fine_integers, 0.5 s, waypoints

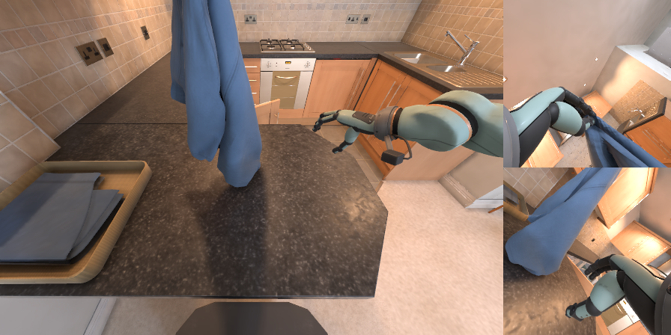R 497 -192 1104, 33 27 -91, 70 58 42, 60, tips 13 3 105, 18 76 105, 3 76 105. L 543 84 1493, 52 -65 -55, -35 43 -83, 0, tips 12 -39 102, 19 -47 105, 3 -46 104. Base. Head 0 39. Camera 146 0 1366, 69 0 -73, 0 -100 0
49739,-19238,110423,12287,26246,5759,6048,1268,280,10458,1773,7595,10505,349,7580,10528,54280,8370,149266,-8392,23844,-12793,0,1166,-3914,10153,1864,-4655,10507,320,-4595,10392,0,0,0,15,6800

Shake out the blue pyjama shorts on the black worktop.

49726,-19262,110424,12286,26246,5765,6033,1281,314,10397,1768,7601,10501,349,7631,10528,53274,7592,151743,-5163,25385,-14390,0,1744,-6642,8394,1560,-2271,9189,359,-3701,9926,-1,-1,0,17,6800
